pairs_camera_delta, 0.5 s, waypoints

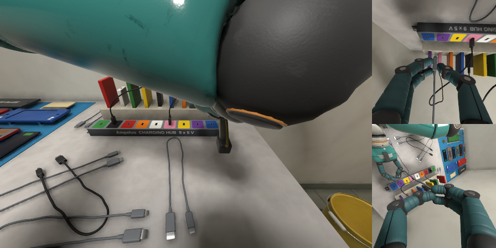R 41 -319 162, -64 64 42, -74 -65 -15, 0, tips 0 -6 130, 12 3 131, -12 4 131. L 61 -44 308, 4 -4 100, -100 -3 4, 5, tips 0 13 147, 12 -9 148, -12 -9 148. Base. Head 0 33. Camera 260, 0 -84 -54

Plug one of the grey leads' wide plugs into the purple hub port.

R: position x=+0 y=+0 z=+0 thumb thumb_x=+0 thumb_y=+8 thumb_z=-5 index index_x=+0 index_y=-6 index_z=-4 middle middle_x=+0 middle_y=-7 middle_z=-4 | L: position x=+0 y=+0 z=+0 grip=-5 thumb thumb_x=+0 thumb_y=-36 thumb_z=-25 index index_x=+0 index_y=+29 index_z=-17 middle middle_x=+0 middle_y=+30 middle_z=-19 | base forward=+0 left=+0 turn_left=+0.0 | head pan=-0.1 tilt=+0.0
